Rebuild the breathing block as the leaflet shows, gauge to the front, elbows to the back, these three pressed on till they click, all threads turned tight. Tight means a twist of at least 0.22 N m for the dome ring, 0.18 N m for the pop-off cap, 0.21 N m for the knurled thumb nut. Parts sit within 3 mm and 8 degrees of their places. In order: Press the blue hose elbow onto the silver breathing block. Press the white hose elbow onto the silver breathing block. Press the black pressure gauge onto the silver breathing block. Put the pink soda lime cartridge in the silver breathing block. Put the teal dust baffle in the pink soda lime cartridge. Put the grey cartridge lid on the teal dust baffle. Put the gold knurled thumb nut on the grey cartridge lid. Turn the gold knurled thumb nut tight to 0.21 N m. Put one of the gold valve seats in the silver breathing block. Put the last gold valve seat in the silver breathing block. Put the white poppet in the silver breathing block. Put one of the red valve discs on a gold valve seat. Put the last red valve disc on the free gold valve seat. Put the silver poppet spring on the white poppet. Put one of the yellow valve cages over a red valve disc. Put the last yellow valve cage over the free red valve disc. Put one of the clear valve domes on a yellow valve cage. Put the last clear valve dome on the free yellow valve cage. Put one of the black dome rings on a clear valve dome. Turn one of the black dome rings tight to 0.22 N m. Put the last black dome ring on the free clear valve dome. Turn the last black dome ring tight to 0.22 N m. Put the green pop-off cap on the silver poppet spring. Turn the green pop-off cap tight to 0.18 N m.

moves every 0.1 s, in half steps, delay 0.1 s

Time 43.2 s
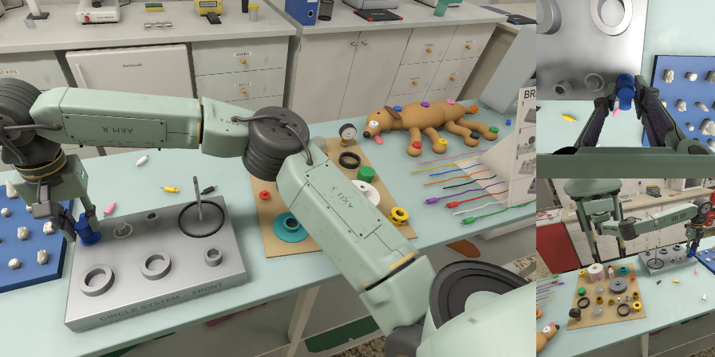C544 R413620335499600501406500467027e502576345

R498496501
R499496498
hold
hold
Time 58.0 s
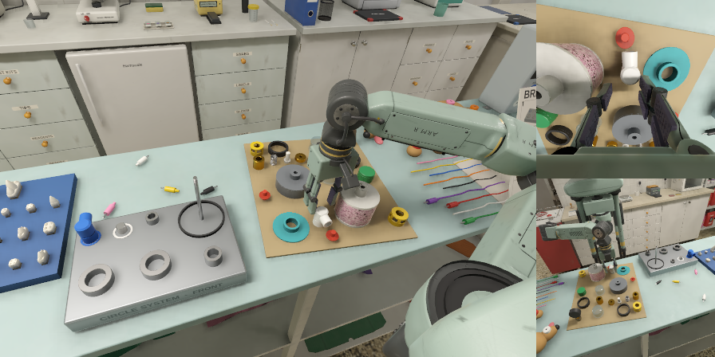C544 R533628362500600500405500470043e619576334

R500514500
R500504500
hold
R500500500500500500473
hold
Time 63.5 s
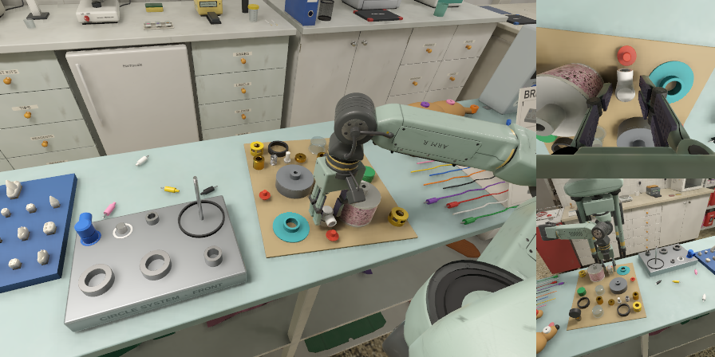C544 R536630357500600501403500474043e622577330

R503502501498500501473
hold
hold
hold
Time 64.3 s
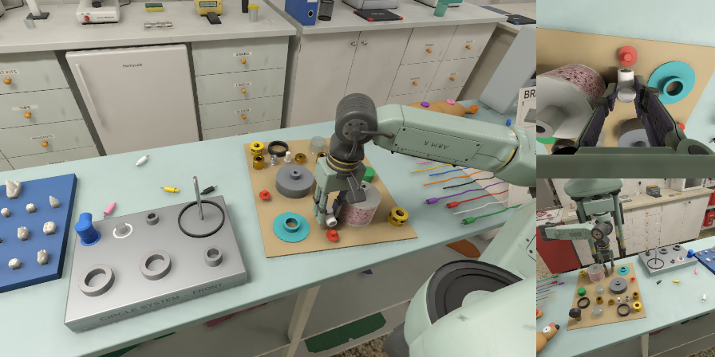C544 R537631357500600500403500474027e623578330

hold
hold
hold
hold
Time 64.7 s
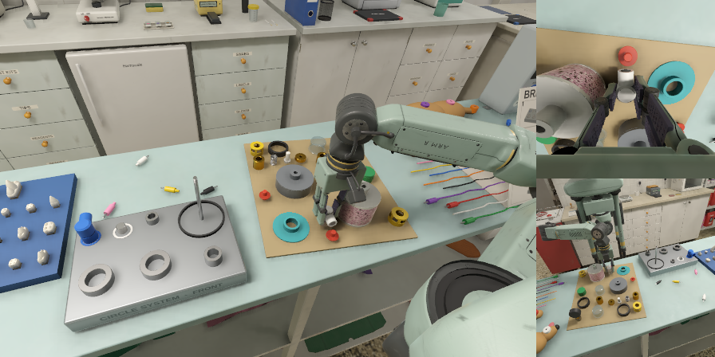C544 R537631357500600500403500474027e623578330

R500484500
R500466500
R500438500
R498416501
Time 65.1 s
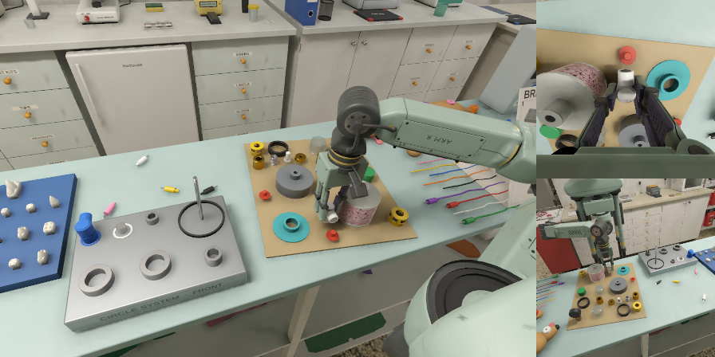C544 R537626357500600500403500474027e622576329

R500416500
R496432498500502500500e490462494
R485450490500512500500e484458496
R473466481499524498500
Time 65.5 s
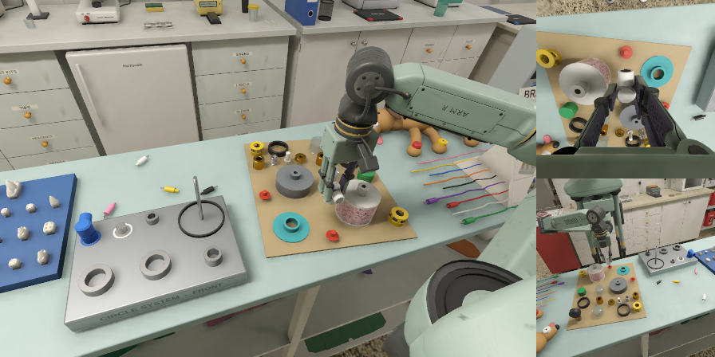C544 R536610357500600500403500476027e621569328

R463480473499532498500
R455484471500538500500
R455490471501538502500e472480519
R453492472499540503500e469492527
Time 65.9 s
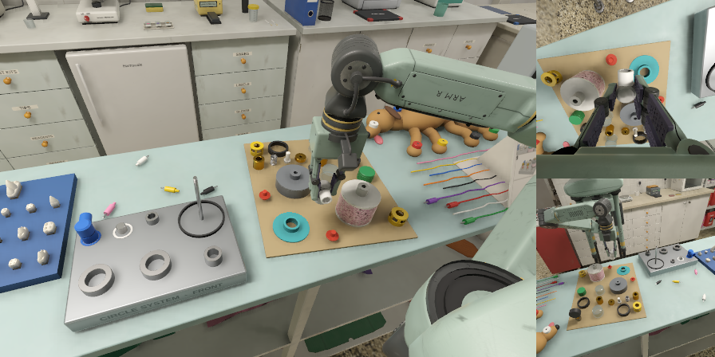C544 R528605351501600500400501500027e615559329

R454494473498540501500e467502535
R455494475498540501500e462512543
R454496476500540500500e461508541
R452498477500540500500e458500536
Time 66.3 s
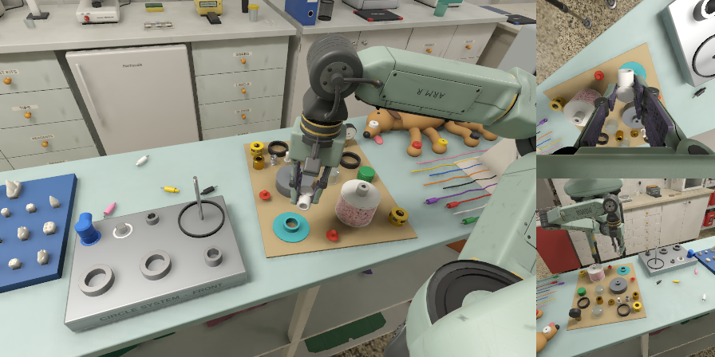C544 R518604346500600500404500529027e608559336

R452498477500540500500e458496531
R453498479498540501500e455500531
R454498481498540501500e454498529
R452498482500540500500e453500530
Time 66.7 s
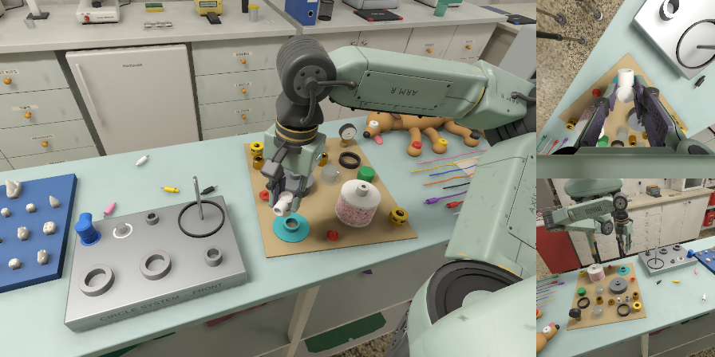C544 R508604341500600500416500555027e599558343

R452498482501540502500e449500527
R452500484501542502500e449504527
R453500486500542500500e448502526
R454500488500540500500e447506524
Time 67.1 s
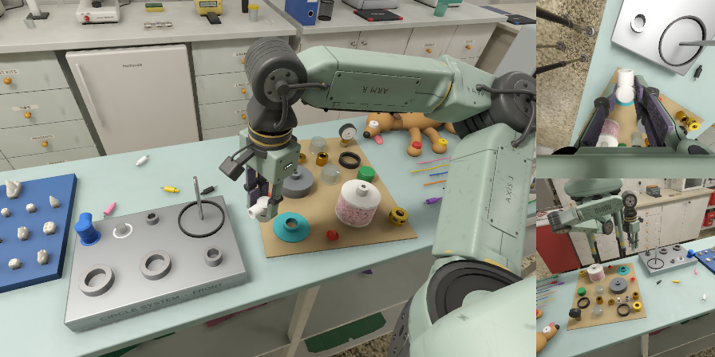C544 R498603338500600500436500577027e588558349

R452500489500540500500e448504521
R452502489498540501500e450494513
R451502491501538502500e449500516
R451502491501540502500e447506517
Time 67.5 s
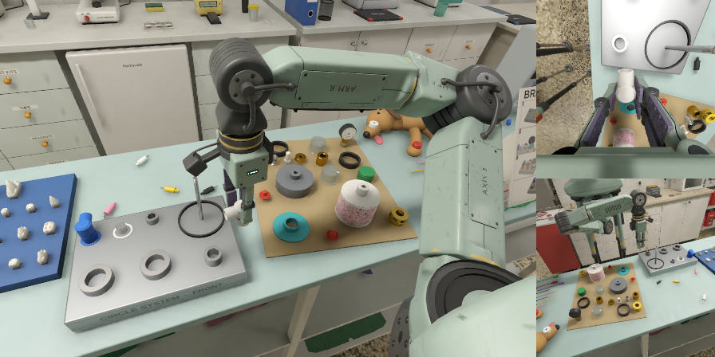C544 R488603335501600499461501592027e576558353

R449502492501540502500e444514519
R450502494500538500500e447508512
R451502496500540500500e451494503
R450502497500540500500e451496503
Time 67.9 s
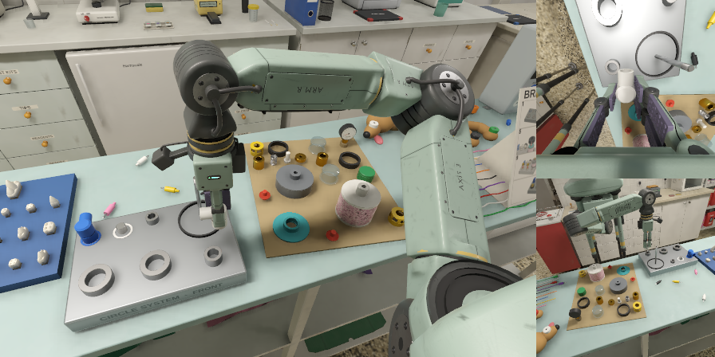C544 R478604334501600500489500599027e565560356

R450502497501540502500e449508509
R451504499501540502500e451504503
R452504500500540500500e456500500
R450504501500540500500e449512504
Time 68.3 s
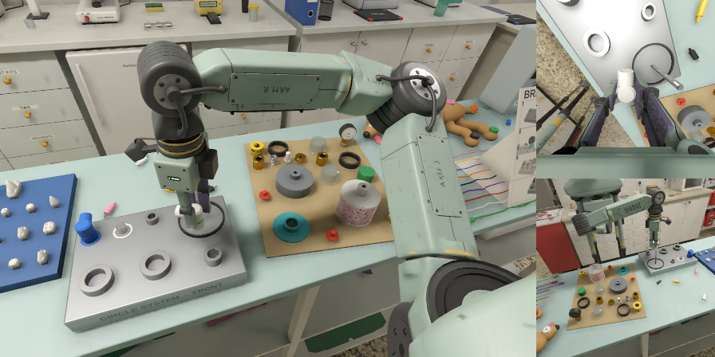C544 R467605333500600500519500598027e554560357

R449506504501540502500e451512503
R450508506501538502500
R450504506501540502500
R448504507500540500500
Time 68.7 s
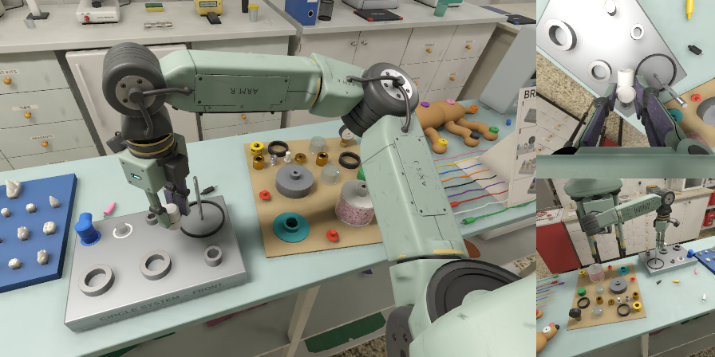C544 R456606334500600500546500589027e544561357

R447506508500540500500e454502492
R448508510501538502500e451520499
R449510511501540502500e454520497
R449510511500540500500e456510491
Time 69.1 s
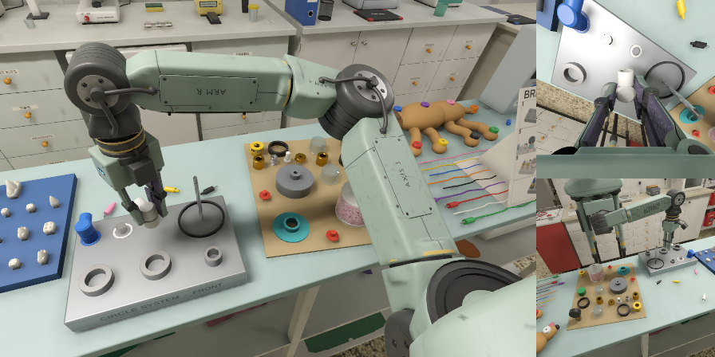C544 R445607336500600500570500572027e534561355

R450510513500540500500
R448512514501540502500
R447516517501540502500
R449520516501538502500
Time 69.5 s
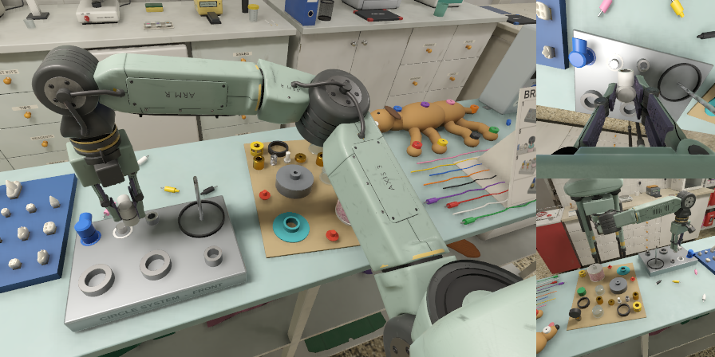C544 R435610339500600500588500548027e524563353

R461522513501528502500
R477522509501518502500
R489514504
R496506500
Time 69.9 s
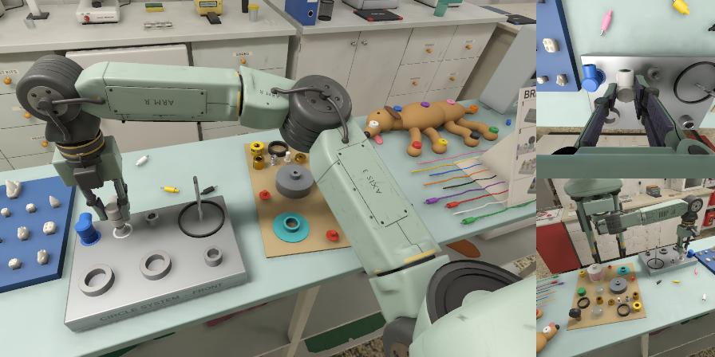C544 R427614341500600500595500531027e517564350

hold
hold
hold
R500502500
R500504500
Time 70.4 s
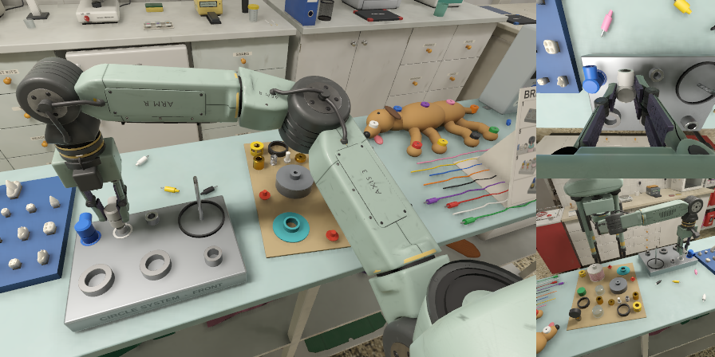C544 R427614341500600500595500531027e517565350

R500506500499502498500
R500508500
R500508500
R500508500
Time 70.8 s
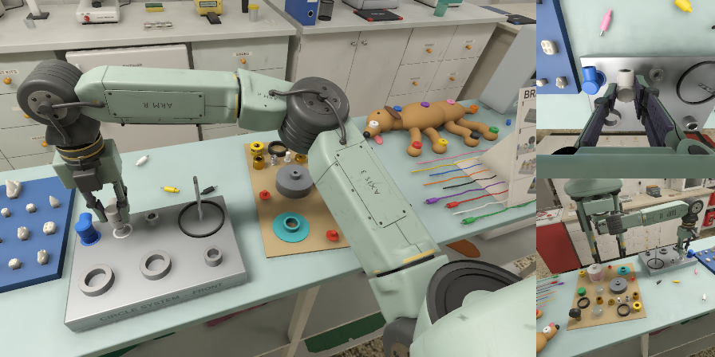C544 R427616341500600500595500530027e516565350

R500508500
R500510500
R500510500
R500510500
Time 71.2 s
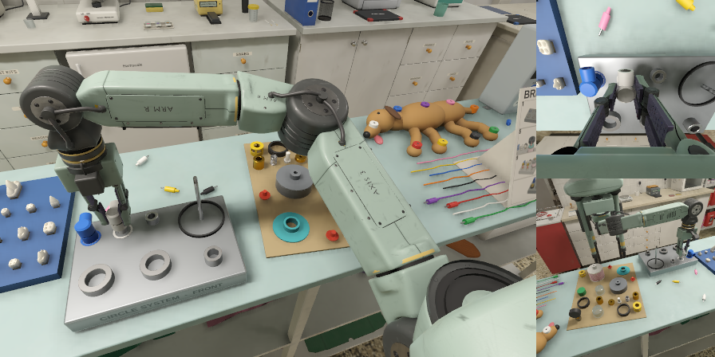C544 R427618341500600500595500531027e516566351

R500512500
R500512500
R500512500
R500510500
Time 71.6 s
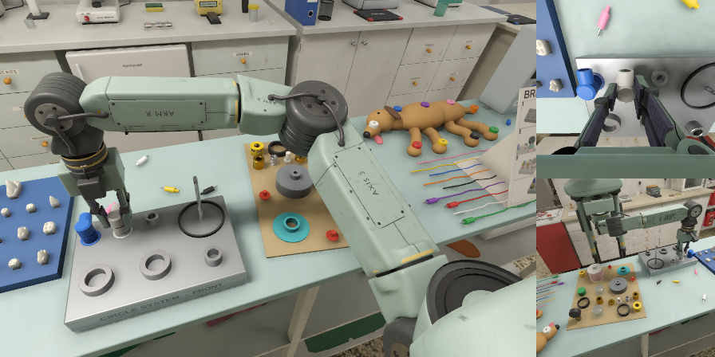C544 R427620341500600500595500530027e516567351

R500512500
R499512498
R500514500
R500520500500500500500
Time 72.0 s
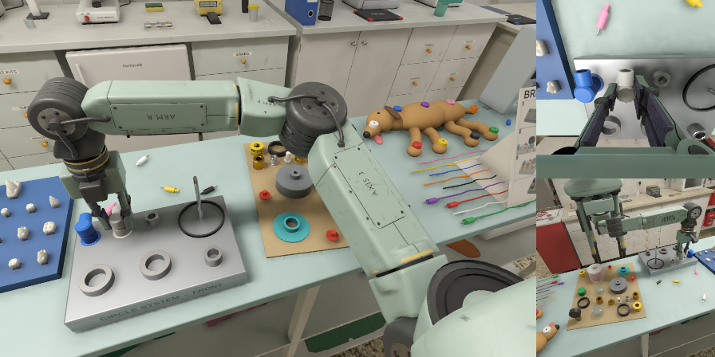C544 R427621341500600500595500530027e516568352

R500524500
R500528500
R500534500
R500538500
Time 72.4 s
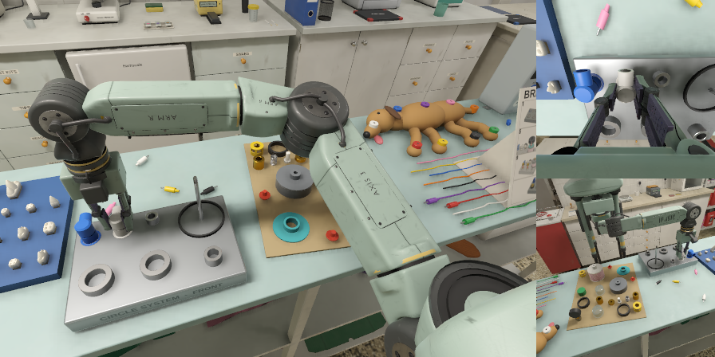C544 R427622341499600501595500530027e517568352

R500542500
R498504501500500500500
R498504501499500498500
hold
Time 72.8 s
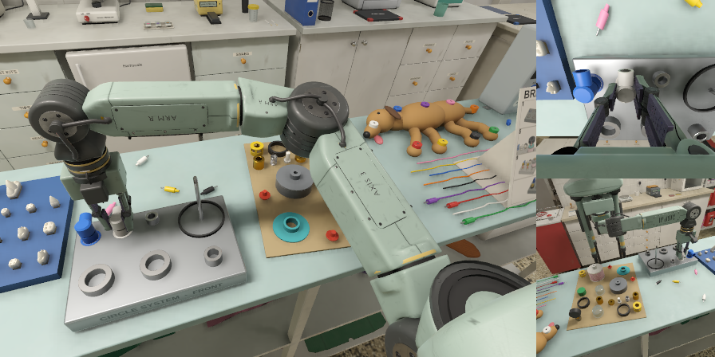C544 R427622341500600501595500530027e517568352

hold
hold
hold
R499498498
R499496498
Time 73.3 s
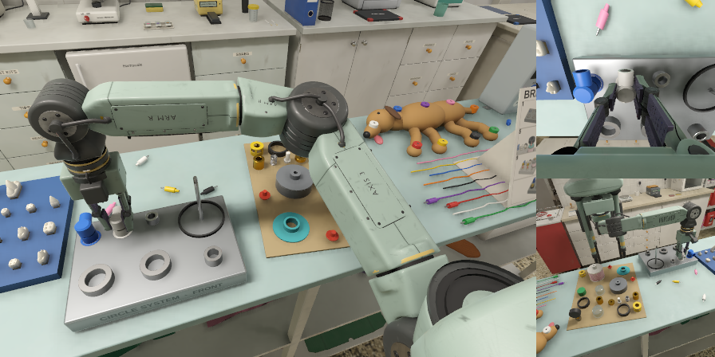C544 R427622341500600501595500530027e517568352

R499494498
hold
hold
R500500500500500500500
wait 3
R500500500500500500511
hold
hold
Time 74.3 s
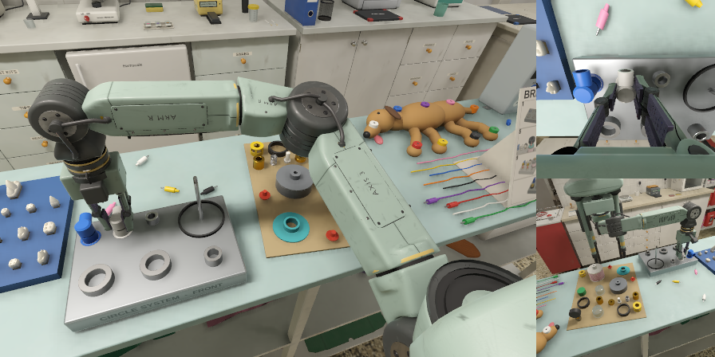C544 R427622341500600501595500530027e517567352

hold
hold
hold
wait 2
R500484500
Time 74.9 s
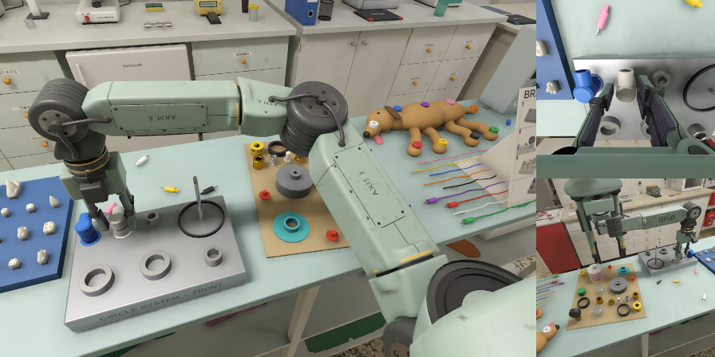C544 R427622341500600501595500530038e517567352

R500466500
R500452500
R505450504499498498500
R520460518499492498500
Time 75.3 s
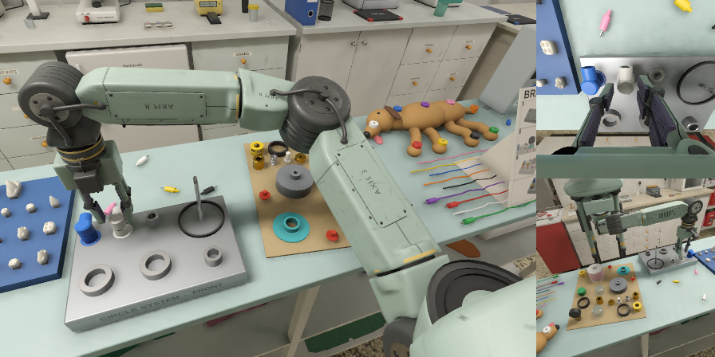C544 R427614341500600500595500530038e517565350

R542470536500486500500
R565476557501478502500
R581480568500474500496
R589486573499472498500
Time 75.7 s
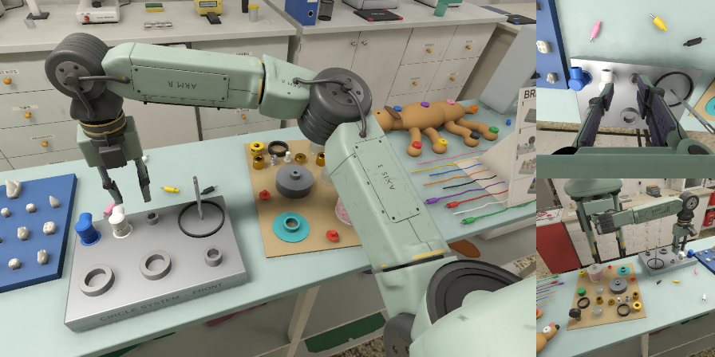C544 R437608350500600501591500542038e525562353

R589490573499470498500
R589492573500470500500
R591492572500470500500
R592494571500470500500
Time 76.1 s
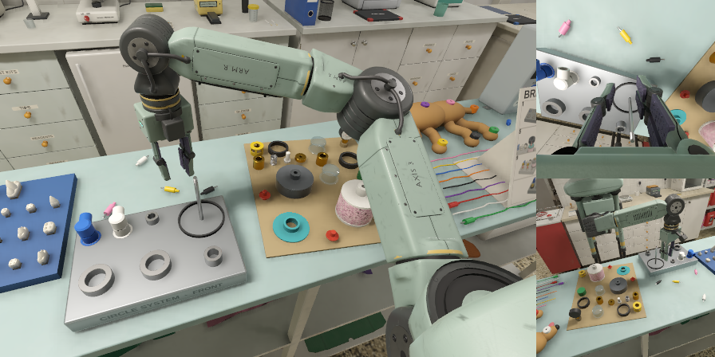C544 R456606365499600500580500560034e542563357

R590496568500470500500
R593498569501470497500
R593498569501470497500
R595498568500470500500
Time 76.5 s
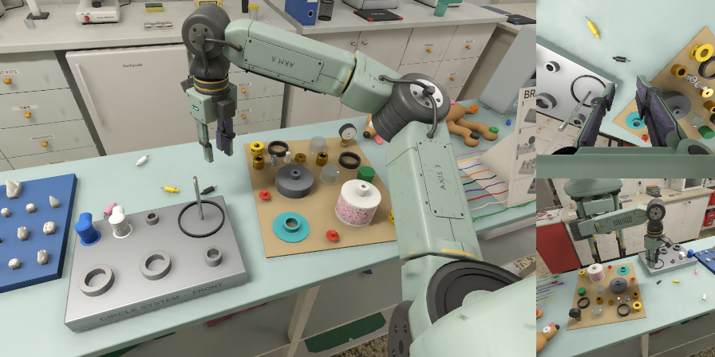C544 R475605380500600500565500576034e559565359

R595500568500472500500
R595500568502472499500
R597502567501470497500e554522494
R593502561499470498500e552504486
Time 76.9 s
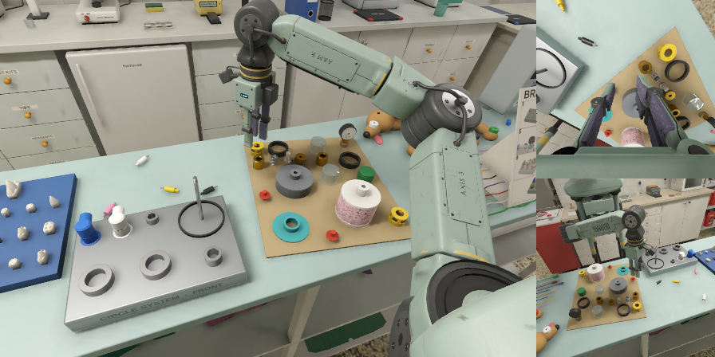C544 R496605394500600500548500588034e573569358

R596502562500470500500e553492480
R596500562502470499500e547494482
R596504562502470499500
R598508561500470500500
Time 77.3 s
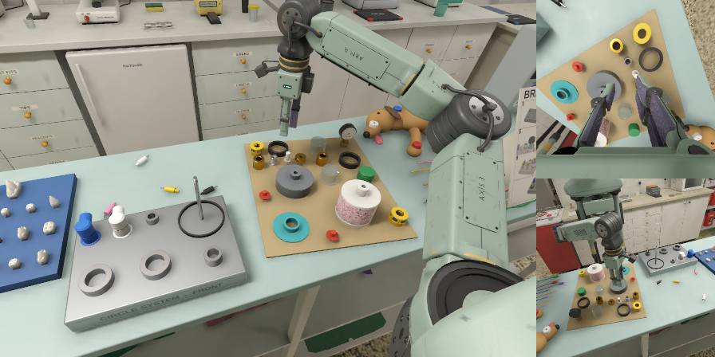C544 R516605407500600500527500596034e584569355

R600508560500470500500
R599506558502470499500
R598508557502470499500
R597512555502472499500e516492491
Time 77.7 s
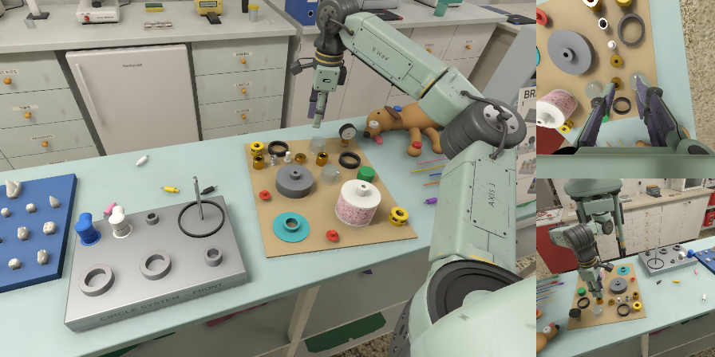C544 R537607420499600500506500600034e591572353

R599516556502472499500e513490490
R595516551502472499500
R583520544502474499500
R558524531502482499500
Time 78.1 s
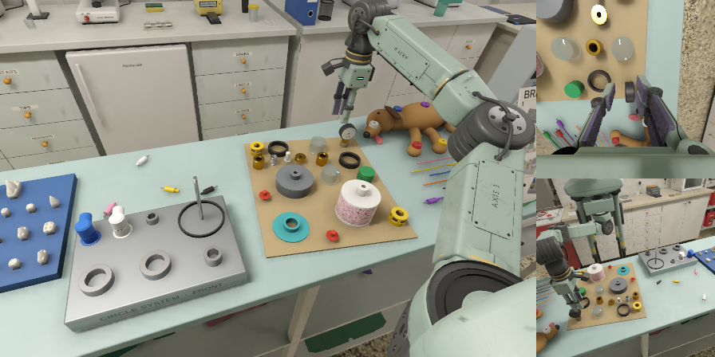C544 R557610431499600500486500599034e594572352

R532522519502490499500
R512514509
hold
hold
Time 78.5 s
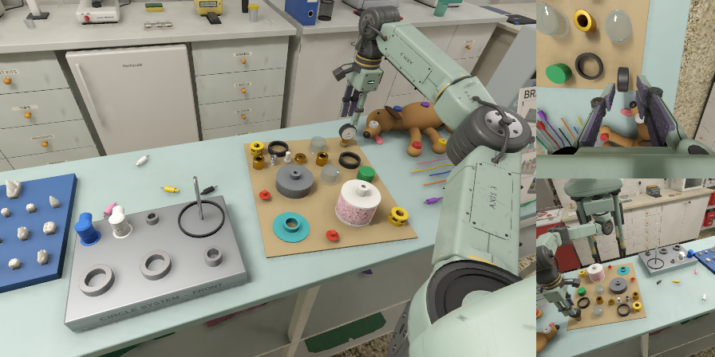C544 R564613434500600500479500598034e594574352

hold
hold
R501508497
R500516496500502500500
R501530495500504500500
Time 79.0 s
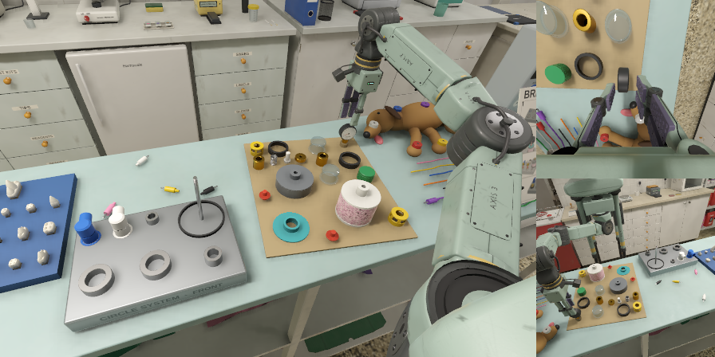C544 R563614434500600500479500598034e595575352

R501538495498506501500
R500544496
R499540498500502500500
R500534500
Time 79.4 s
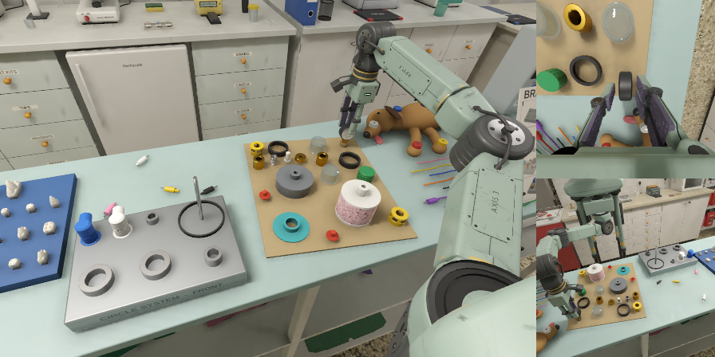C544 R563622433500600500482500598034e598578351

R500524500
R500512500
hold
hold
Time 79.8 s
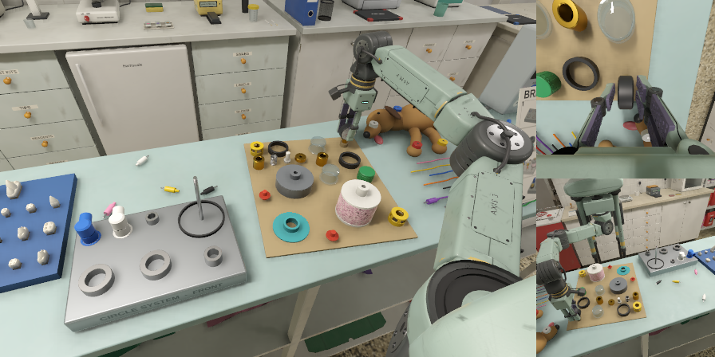C544 R564627433500600500483500598034e599581351

R500500500500500500478
hold
hold
hold
hold
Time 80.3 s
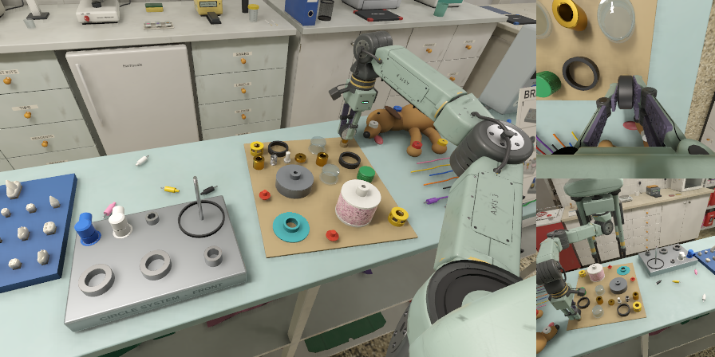C544 R564627433500600500483500598020e599581351

hold
hold
hold
R500500500500500500490
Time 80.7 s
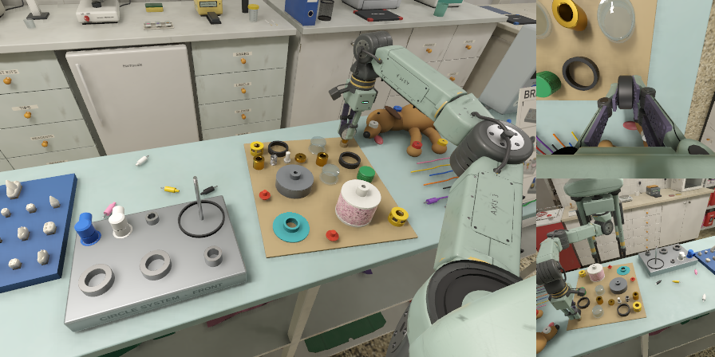C544 R564627433500600500483500598020e599581351

hold
hold
hold
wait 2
R500486500
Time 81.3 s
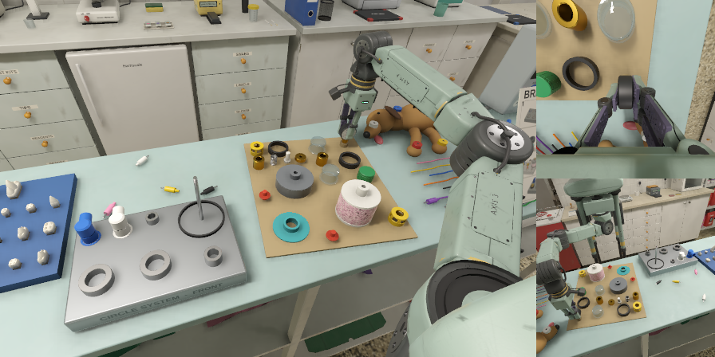C544 R564627433500600500483500598019e599581351

R500470500
R500454500
R496446498
R480450486
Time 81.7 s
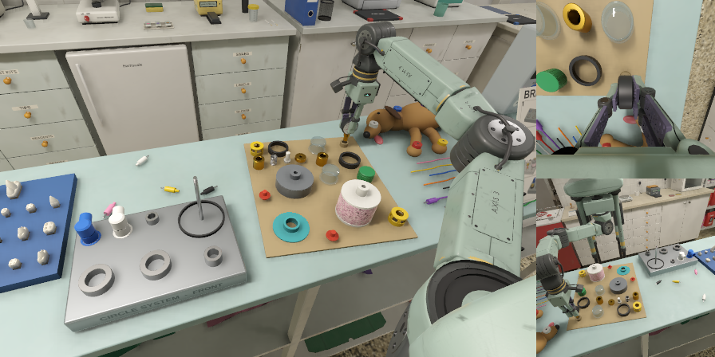C544 R564620433500600500483500598019e598578351

R462462474
R438468457500498500500
R421474444
R409476435498496501500
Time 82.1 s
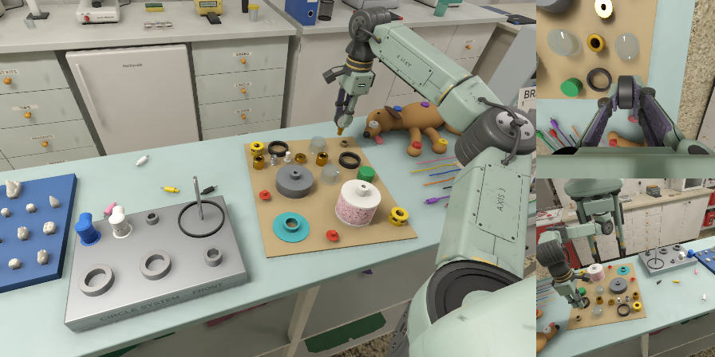C544 R554612426500600501482499598019e597573350

R407482436
R404486435498496501500
R406488437
R404488435500496500500
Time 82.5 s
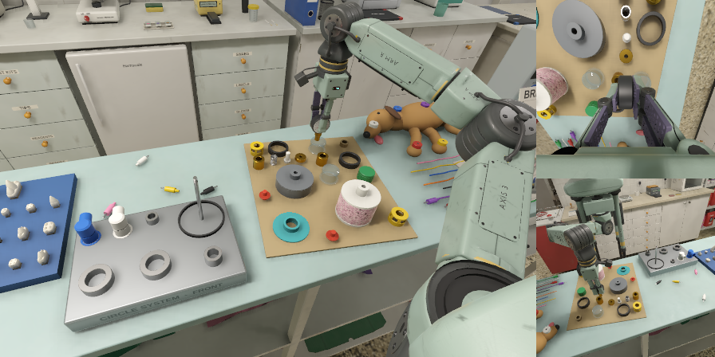C544 R535608413500600500479500598019e596570350

R404488435498496501500
R406490434498496501500
R406492434498496501500
R404494435
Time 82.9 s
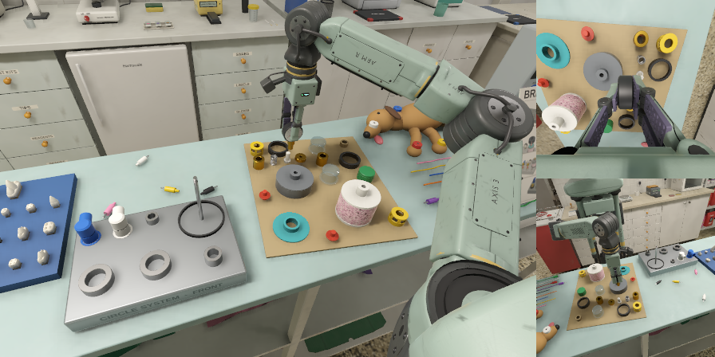C544 R515606399500600500477500597019e590567352

R404494435500496500500
R408494438
R408494438498496501500
R407496436
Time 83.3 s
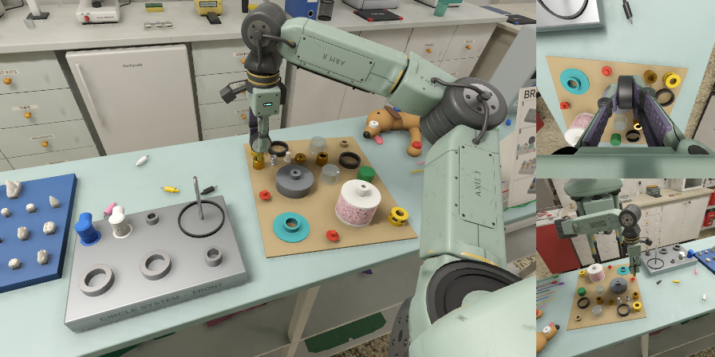C544 R495605386501600500475500597019e579564355

R404498435
R406500434501496502500
R407500436
R407502436498496501500
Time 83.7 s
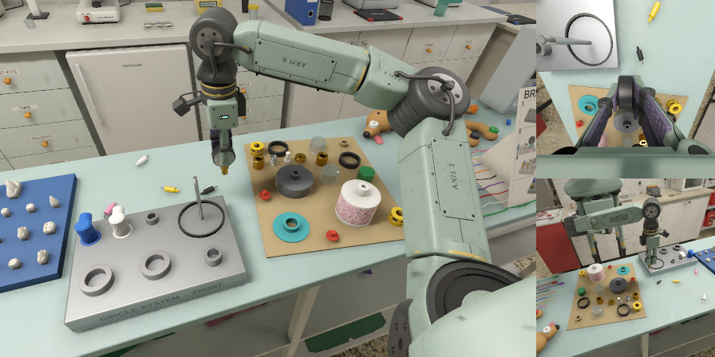C544 R475605372500600500472500596019e564562357

R404502435498496501500
R408506438
R410508437501496502500
R414512439
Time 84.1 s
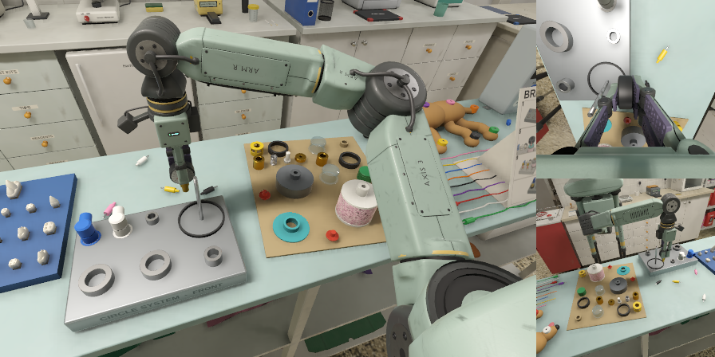C544 R455606358500600500470501595019e546560357

R422518446
R444522463500498500500
R470520480
R489512493
